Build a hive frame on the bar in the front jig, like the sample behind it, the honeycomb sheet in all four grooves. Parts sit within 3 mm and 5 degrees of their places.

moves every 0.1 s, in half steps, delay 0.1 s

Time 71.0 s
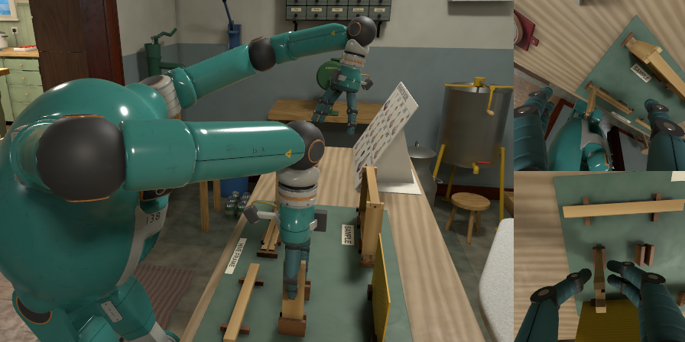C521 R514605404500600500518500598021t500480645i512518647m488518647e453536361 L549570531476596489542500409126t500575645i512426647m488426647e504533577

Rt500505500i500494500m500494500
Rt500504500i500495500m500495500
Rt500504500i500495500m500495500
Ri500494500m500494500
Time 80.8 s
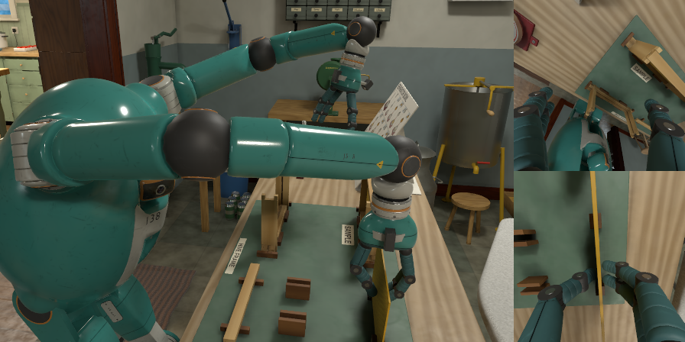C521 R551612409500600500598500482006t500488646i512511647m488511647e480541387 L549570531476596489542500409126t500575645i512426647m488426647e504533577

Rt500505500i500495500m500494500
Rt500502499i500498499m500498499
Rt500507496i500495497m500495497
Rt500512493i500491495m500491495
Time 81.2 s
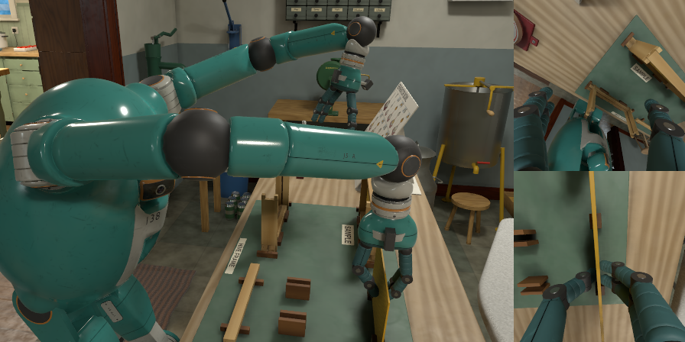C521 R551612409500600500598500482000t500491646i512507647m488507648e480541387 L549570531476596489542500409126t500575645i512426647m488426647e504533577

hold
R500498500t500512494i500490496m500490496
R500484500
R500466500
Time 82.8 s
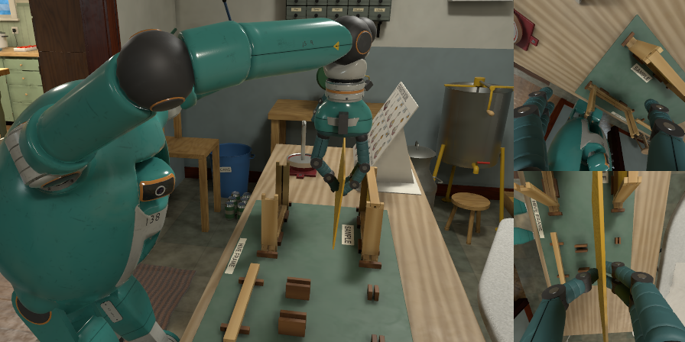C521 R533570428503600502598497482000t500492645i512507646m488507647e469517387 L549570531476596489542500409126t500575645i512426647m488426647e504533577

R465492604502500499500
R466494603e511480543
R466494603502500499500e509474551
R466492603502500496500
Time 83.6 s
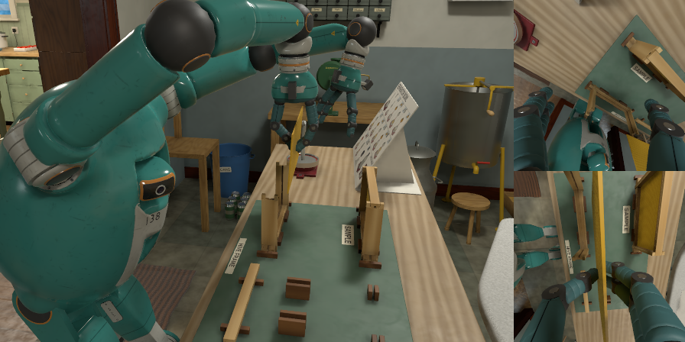C521 R518566472506600503598495482000t500492645i512507646m488507647e474508408 L549570531476596489542500409126t500575645i512426647m488426647e504533577

R466502595503500498500e504486569
R472514585
R483528554
R494538523
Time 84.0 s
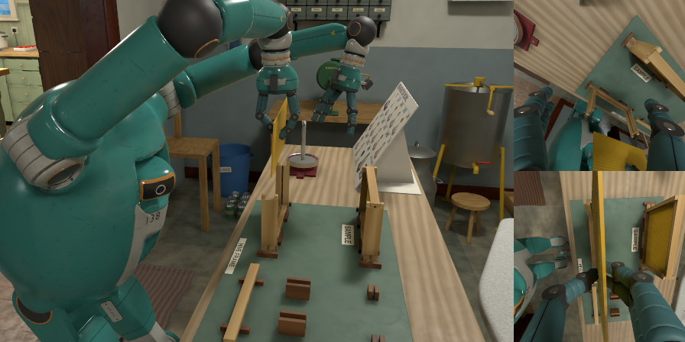C521 R511566493507600504598494482000t500492645i512507646m488507647e475506422 L549570531476596489541500409126t500575645i512426647m488426647e504533577

R499526503
R499510498
hold
hold
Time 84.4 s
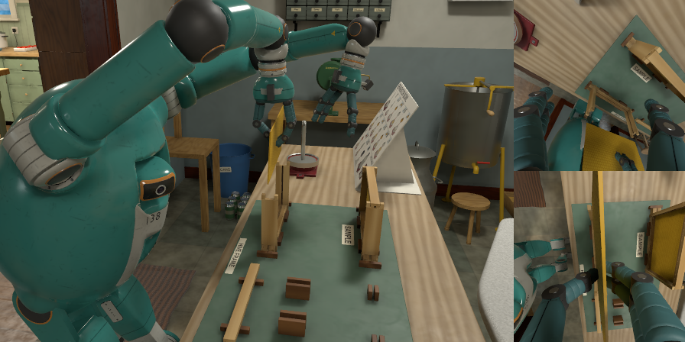C521 R510572496507600505598494482000t500492645i512507646m488507647e477508424 L549570531476596489541500409126t500575645i512426647m488426647e504533577

R502516496500500496500
R503530491499502491500
R502530492
R501522497
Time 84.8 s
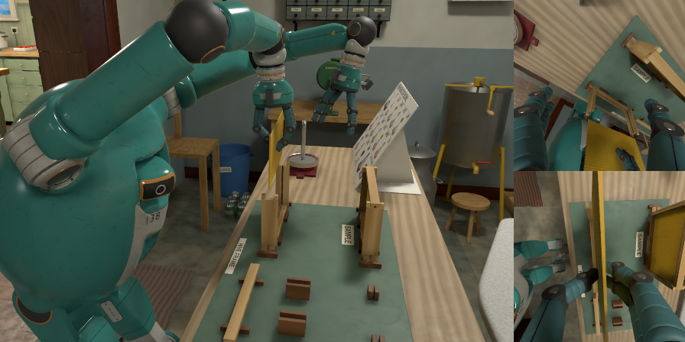C521 R511575495510599504598490482000t500492645i512507646m488507647e477508423 L549570531476596489542500409126t500575645i512426647m488426647e504533577

R500520500
R500520500
R500516500e500500504
R500514500
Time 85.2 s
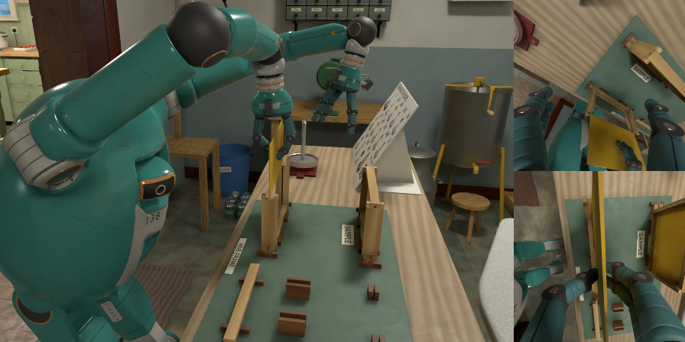C521 R511580494511599504598490481000t500492645i512507646m488507647e478509423 L549570531476596489542500409126t500575645i512426647m488426647e504533577

R500514500
R501516502497500499500
R500518504494500502500
R500516507491500501500
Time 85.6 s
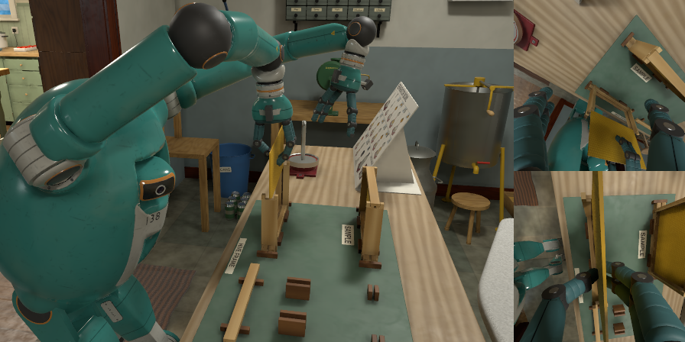C521 R511583494511599504598489481000t500492645i512507646m488507647e478510424 L549570531476596489542500409126t500575645i512426647m488426647e504533577

R502510506494500502500
hold
hold
hold
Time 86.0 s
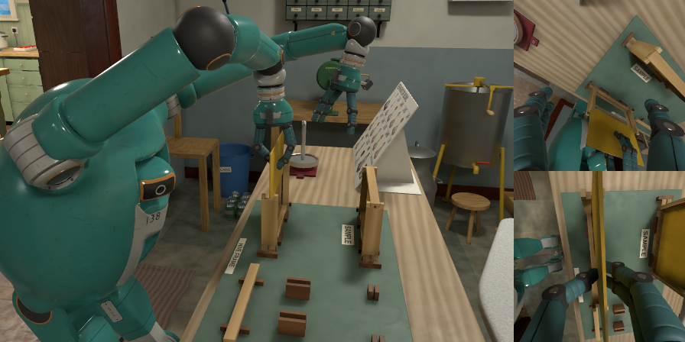C521 R511585495510599499598490482000t500492645i512507646m488507647e479511427 L549570531476596489542500409126t500575645i512426647m488426647e504533577

R500520500
R500544500
R500566500499500498500
R500574500e515526509
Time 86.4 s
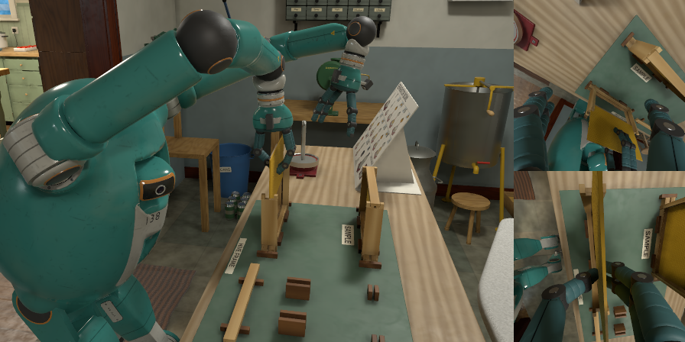C521 R511590495510599499598490482000t500492645i512507646m488507647e480513427 L549570531476596489542500409126t500575645i512426647m488426647e504533577

R500574500e515526512
R500566500e515526512
R500552500e512522507
R500534500
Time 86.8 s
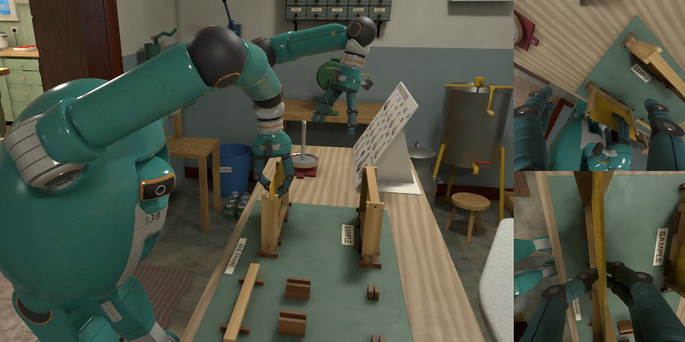C521 R511605495511599499598489482000t500492645i512507646m488507647e484519430 L549570531476596489542500409126t500575645i512426647m488426647e504533577

R500518500
hold
Rt500511496m500490495
hold
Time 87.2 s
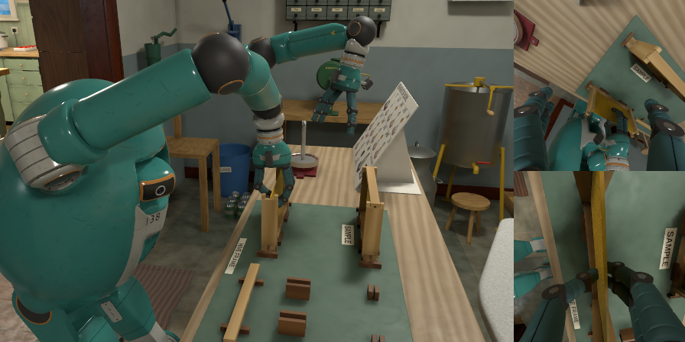C521 R511609495511599499598489482000t500492645i512507646m488507647e485521430 L549570531476596489542500409126t500575645i512426647m488426647e504533577

Rt500508497i500493497m500492497
Rt500503499i500498499m500497499
Rt500499499i500501500m500501500
Rt500498500i500502500m500502500
Rt500497500i500503500m500503500
Rt500496500i500504500m500504500
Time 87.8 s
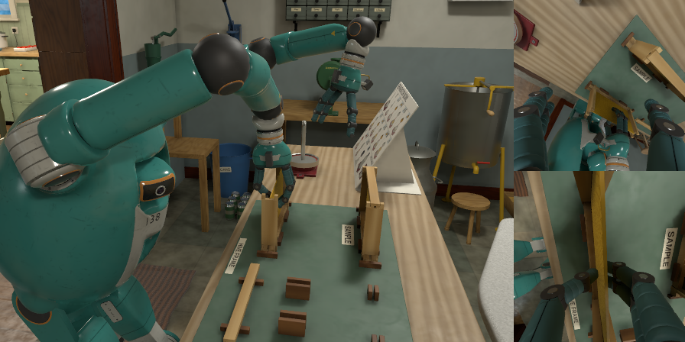C521 R511610495511599499598489482001t500490645i512509647m488509647e485521430 L549570531476596489542500409126t500575645i512426647m488426647e504533577

Rt500491500i500509500m500509500
Rt500493500
hold
Rt500498500
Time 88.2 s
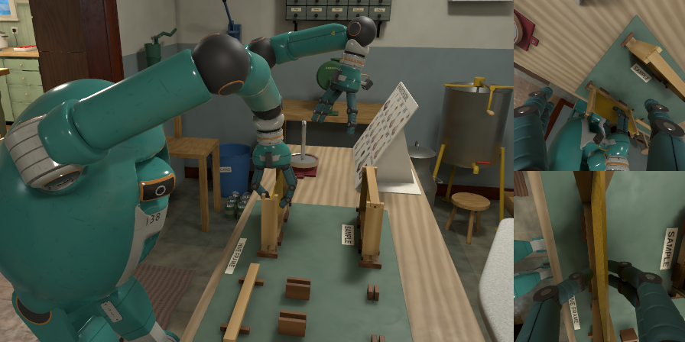C521 R511610495511599499598489482017t500482645i512516647m488516647e485521430 L549570531476596489542500409126t500575645i512426647m488426647e504533577

R500496500
R500480500
R500458500
R500434500
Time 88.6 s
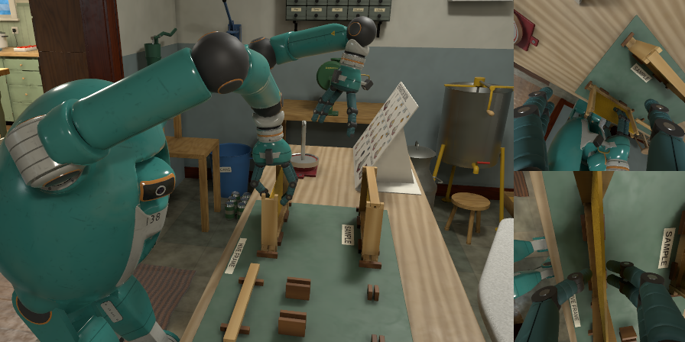C521 R511607495511599499598489482020t500481645i512518647m488518647e484520430 L549570531476596489542500409126t500575645i512426647m488426647e504533577

R499416498t500496500i500504500m500504500e479462490
R496408491t500488500i500512500m500512500e474456481
R493410478501500502500e474460471
R487440447500500504500e478472448
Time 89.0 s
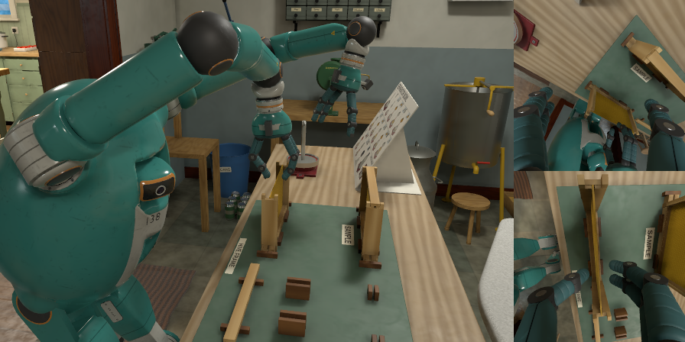C521 R510589494511599499598489482033t500474645i512524647m488524647e480513427 L549570531476596489542500409126t500575645i512426647m488426647e504533577

R480472418e478482421
R478494403500500504500e476492408
R477498401499500506500e471496407
R475502399500500507500e468502409
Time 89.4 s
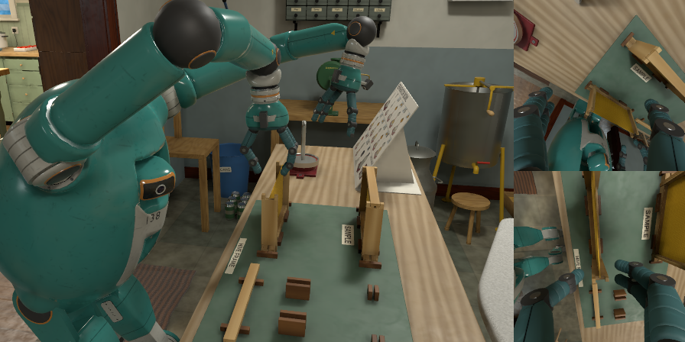C521 R506583477508600500598492482043t500469645i512530647m488530647e475508411 L549570531476596489542500409126t500575645i512426647m488426647e504532577

R477500401499500506500
R477500401499500506500
R475504399499500506500
R478510403500500504500
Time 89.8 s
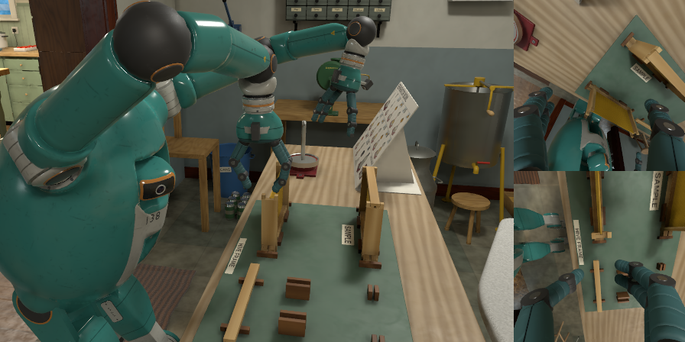C521 R501583455504600500598496482043t500469645i512530647m488530647e467509392 L549570531476596489542500409126t500575645i512426647m488426647e504533577

R477520405500500504500e451522427
R479536411499500506500e453520438
R480550420
R484564432499500503500
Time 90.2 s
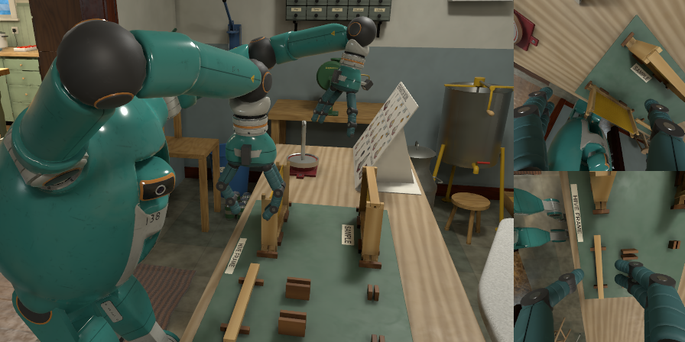C521 R496589435501600500598499482043t500469645i512530647m488530647e456514375 L549570531476596489542500409126t500575645i512426647m488426647e504533577

R488574444
R490580454
R492578465
R493564474
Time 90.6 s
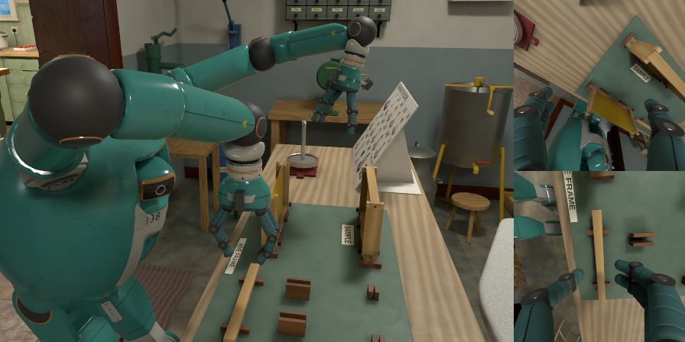C521 R493605424500600501598500482043t500469645i512530647m488530647e452522366 L549570531476596489542500409126t500575645i512426647m488426647e504533577

R495546482
R499524491
R501508497
hold
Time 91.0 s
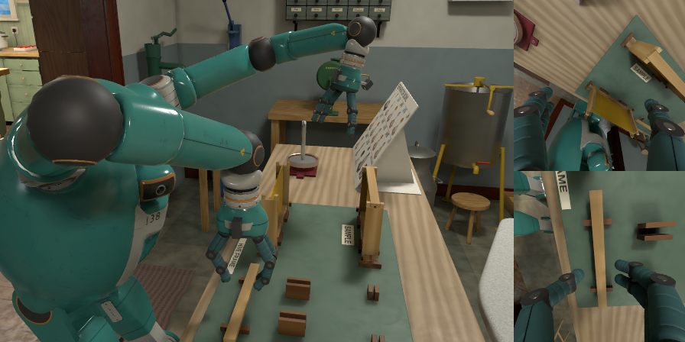C521 R492613421500600501598500482043t500469645i512530647m488530647e452527364 L549570531476596489542500409126t500575645i512426647m488426647e504533577

hold
R500522500t500505500i500495500m500494500e509500506
R501544502
R500552500498498501500i500495500
R500544500
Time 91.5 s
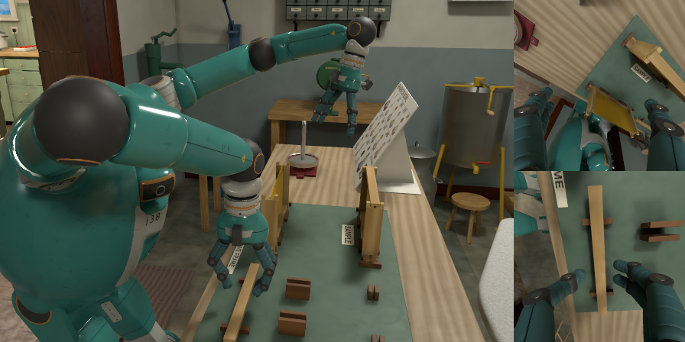C521 R492618421500600501598500482037t500473645i512527647m488526647e453528365 L549570531476596489542500409126t500575645i512426647m488426647e504533577

R500526500t500507498i500494498m500494498
Rt500502500i500498500m500497500
Rt500506499i500495499m500495499
R500500500t500501501i500498501m500498501
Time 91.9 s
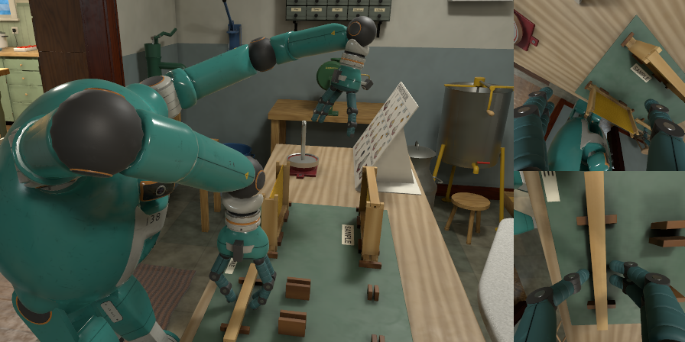C521 R492624421500600500599500483027t500478644i512522646m488521646e456531365 L549570531476596489542500409126t500575645i512426647m488426647e504533577

Rt500503501i500496501m500496501
Rt500503501i500496501m500496501
Rt500504501i500495500m500495500
Rt500505500i500494499m500494499
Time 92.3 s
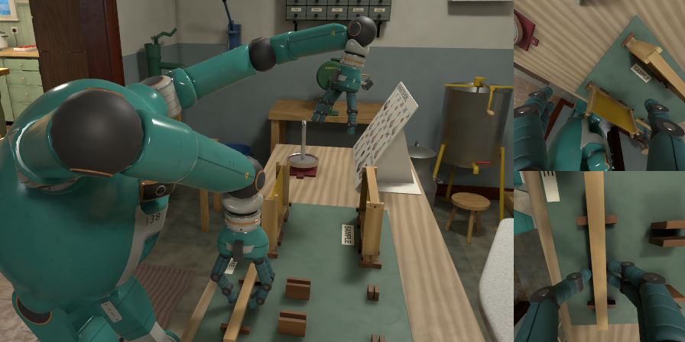C521 R492624421500600500599500483020t500480645i512518647m488518647e456531365 L549570531476596489542500409126t500575645i512426647m488426647e504533577

Rt500503500i500494500m500494500
Rt500504498i500497499m500497499
Rt500512495i500493497m500492496
Rt500519492i500488495m500487494
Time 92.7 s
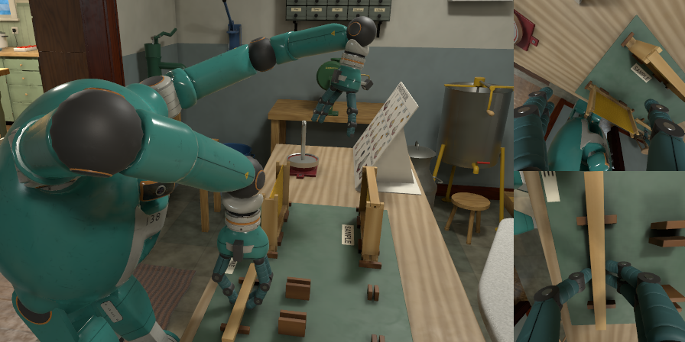C521 R492624421500600500599500483016t500482646i512515647m488515648e456531365 L549570531476596489542500409126t500575645i512426647m488426647e504533577

Rt500520491i500486494m500485494
Ri500485494m500485494
hold
hold
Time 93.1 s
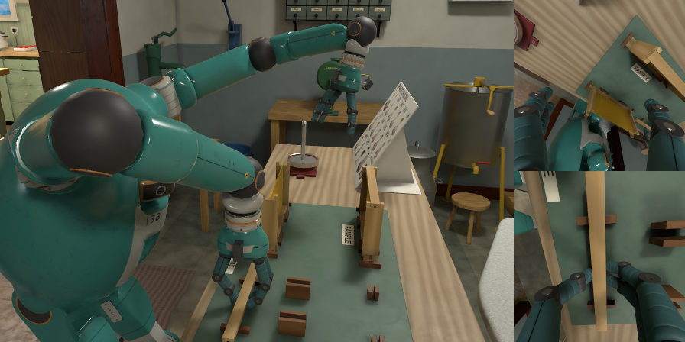C521 R492624421500600500599500483013t500484645i512515647m488514647e456531365 L549570531476596489542500409126t500575645i512426647m488426647e504533577

R500478500
R499450503
R501424509
R501408513
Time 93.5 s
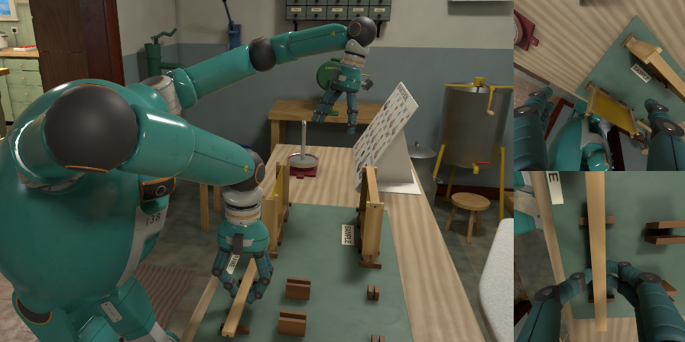C521 R492619421500600500598500483013t500484645i512515647m488514647e454529365 L549570531476596489541500409126t500575645i512426647m488426647e504533577

R504398517e479458509
R504396524e483452514
R508402538
R509416554
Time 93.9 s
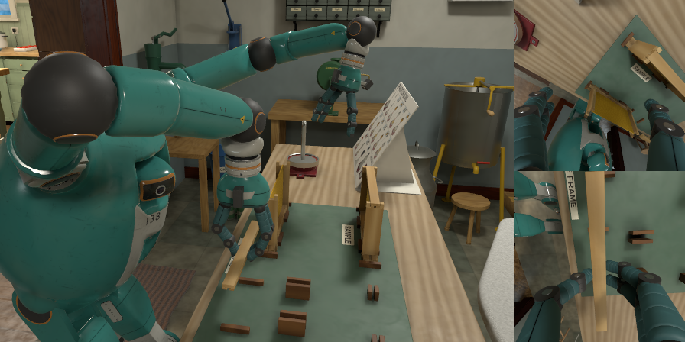C521 R493598425500600500598500483013t500484645i512515647m488514647e450520367 L549570531476596489542500409126t500575645i512426647m488426647e504533577

R514440577
R517464593e554470565
R518482602e557470577
R520492604502500499500e558480582
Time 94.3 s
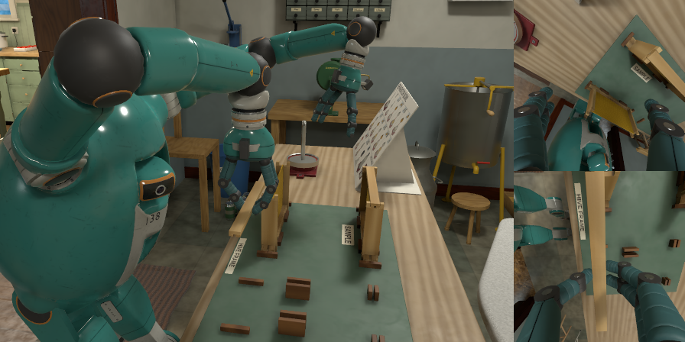C521 R496584440500600499598500483013t500484645i512515647m488514647e457513377 L549570531476596489542500409126t500575645i512426647m488426647e504533577

R518494605e554486584
R518494605e547486588
R520492604e542490592
R520494604e538496592
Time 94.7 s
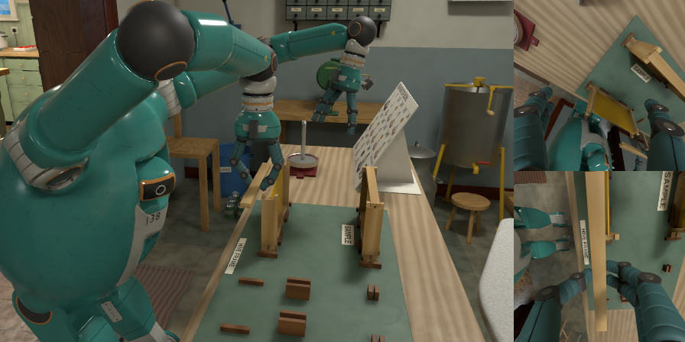C521 R500583462500600500598500483013t500484645i512515647m488514647e469509396 L549570531476596489541500409126t500575645i512426647m488426647e504533577

R518494605e535502594
R518494602501500502500e527504594
R517504596
R515516586
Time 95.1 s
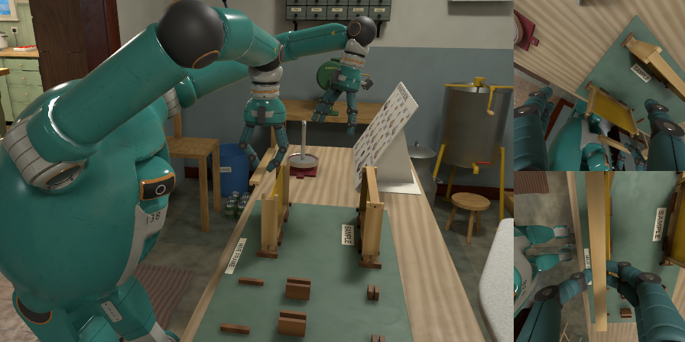C521 R504581485500600500598500482013t500484645i512515647m488514647e476509417 L549570531476596489541500409126t500575645i512426647m488426647e504532577

R510530553
R504536521
R502526503
R500510500502500499500
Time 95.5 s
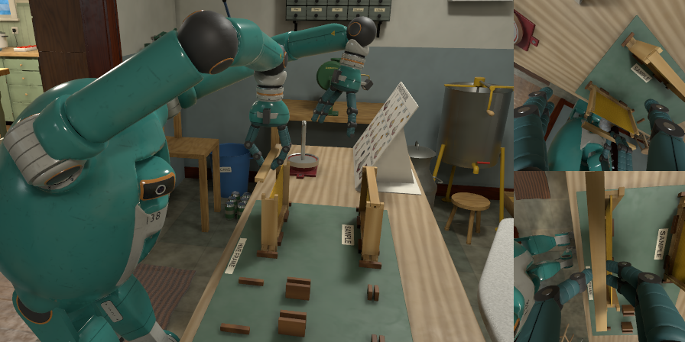C521 R506587497499600500598501483013t500484645i512515647m488514647e480513429 L549570531476596489542500409126t500575645i512426647m488426647e504533577

hold
hold
R509502496501500497500
R520506494500500496500
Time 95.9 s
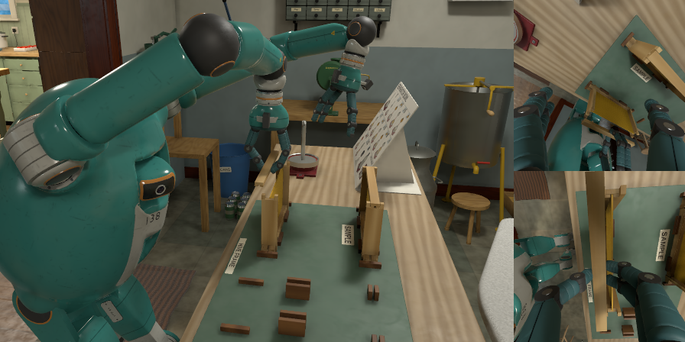C521 R506588497500600500598500483013t500484645i512515647m488514647e481513429 L549570531476596489542500409126t500575645i512426647m488426647e504533577

R525510494501500494500
R525512494501500494500
R516514495e503504501
R505516497e500500504
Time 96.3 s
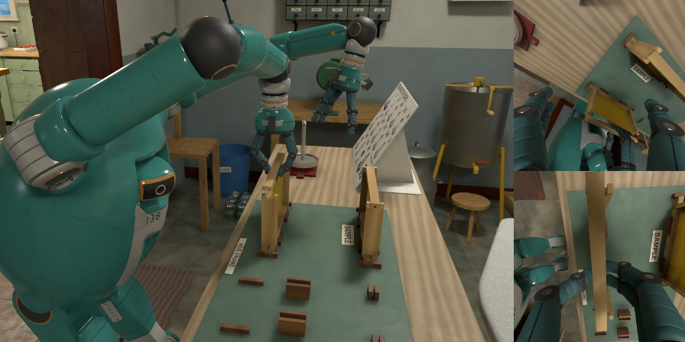C521 R511590496503600501598497483013t500484645i512515647m488514647e481515428 L549570531476596489542500409126t500575645i512426647m488426647e504533577

R500516500
R498516501
R500516500
R500516500
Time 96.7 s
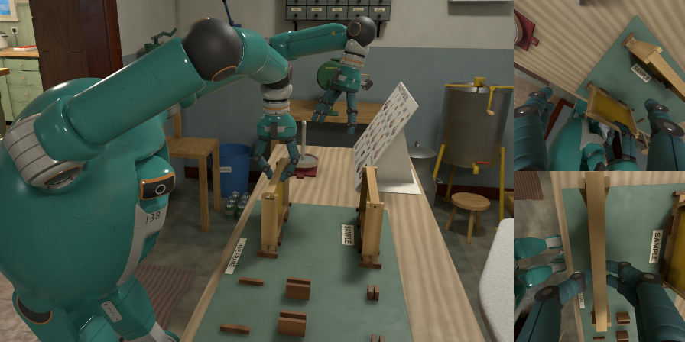C521 R511593496504600501598497483013t500484645i512515647m488514647e482516428 L549570531476596489542500409126t500575645i512426647m488426647e504532577

hold
R500504500
hold
hold
Rt500513494i500488495m500488495
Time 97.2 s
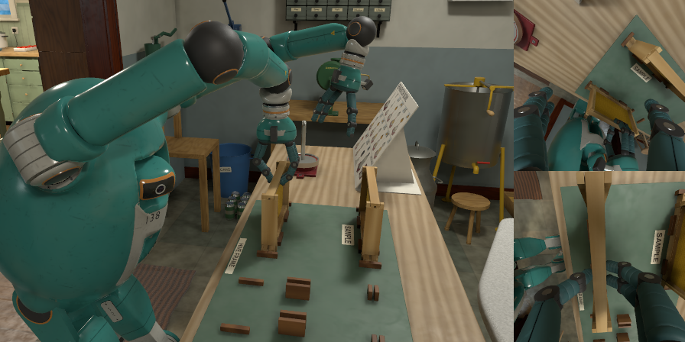C521 R511595496504600501598496483013t500484645i512515647m488514647e482516428 L549570531476596489542500409126t500575645i512426647m488426647e504532577

Rt500505499i500496499m500496499
Rt500499500i500501500m500501500
Rt500498500i500502500m500502500
Rt500497500i500503500m500503500
Rt500497500i500504500m500504500
Rt500491500i500509500m500510500
